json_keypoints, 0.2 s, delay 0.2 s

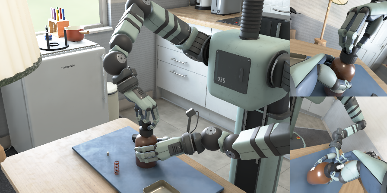R 479 -21 949, -1 1 -100, -32 95 1, 20, tips 12 23 104, 20 56 105, 6 56 105, -8 34 51. L 478 -20 873, 17 -92 -35, -98 -18 0, 60, tips 13 -5 105, 18 -78 105, 4 -78 106, -11 -77 102. Base. Camera 1004 659 1417, -56 -73 -40, -79 61 0
{"right": {"points": [480.1, -21.7, 1068.6, 485.9, -39.6, 948.4, 473.0, -1.7, 948.8], "thumb": [11.9, 23.3, 104.0], "index": [20.2, 55.7, 104.6], "middle": [5.6, 56.0, 105.0], "ring": [-8.2, 34.0, 51.1]}, "left": {"points": [457.3, 90.5, 914.9, 438.6, -27.5, 873.4, 517.3, -12.8, 873.4], "thumb": [12.8, -5.0, 104.8], "index": [17.6, -77.7, 105.0], "middle": [3.9, -77.7, 105.5], "ring": [-11.0, -77.3, 102.0]}, "base": [0.0, 0.0, 0.000]}

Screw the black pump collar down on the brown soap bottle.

{"right": {"points": [479.5, -21.6, 1069.9, 472.5, -30.7, 949.8, 486.2, -10.2, 950.0], "thumb": [14.8, 38.3, 99.3], "index": [18.3, 48.4, 103.1], "middle": [4.7, 47.9, 102.2], "ring": [-8.2, 35.0, 47.8]}, "left": {"points": [457.2, 89.9, 914.4, 445.8, -26.9, 873.2, 510.0, -14.8, 873.0], "thumb": [14.0, -37.7, 99.5], "index": [16.1, -61.7, 105.0], "middle": [4.3, -66.7, 104.6], "ring": [-10.0, -71.3, 102.9]}, "base": [0.0, -0.2, 0.000]}
